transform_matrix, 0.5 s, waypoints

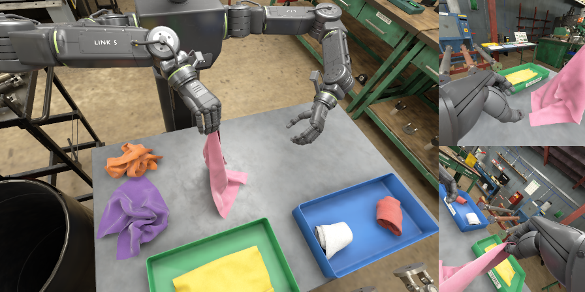R 505 -26 1159, 34 15 -93, 85 38 37, 0, tips 14 35 104, 18 43 106, 2 38 105, -11 39 102, -24 40 91. L 514 232 1056, -13 -67 -73, -96 26 -7, 40, tips 13 -13 105, 18 -66 105, 4 -66 106, -11 -66 102, -23 -67 92. Base. Camera 802 -150 1563, -50 24 -83, 33 94 8
right matrix: -0.409 0.846 0.343 0.505 0.913 0.380 0.150 -0.026 -0.003 0.374 -0.927 1.159; gripper: 0.000; thumb: 0.014 0.035 0.104; index: 0.018 0.043 0.106; middle: 0.002 0.038 0.105; ring: -0.011 0.039 0.102; little: -0.024 0.040 0.091
left matrix: -0.231 -0.965 -0.127 0.514 -0.695 0.255 -0.672 0.232 0.681 -0.067 -0.729 1.056; gripper: 0.040; thumb: 0.013 -0.013 0.105; index: 0.018 -0.066 0.105; middle: 0.004 -0.066 0.106; ring: -0.011 -0.066 0.102; little: -0.023 -0.067 0.092
base: 0.000 0.000 0.000

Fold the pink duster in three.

right matrix: -0.393 0.761 0.516 0.561 0.920 0.325 0.220 -0.012 -0.001 0.561 -0.828 1.232; thumb: 0.015 0.051 0.097; index: 0.017 0.032 0.102; middle: 0.003 0.034 0.103
left matrix: -0.056 -0.998 0.016 0.546 -0.544 0.017 -0.839 0.222 0.837 -0.056 -0.544 1.066; gripper: 0.039; thumb: 0.012 -0.013 0.105; index: 0.018 -0.065 0.105; ring: -0.010 -0.066 0.102; little: -0.023 -0.068 0.092
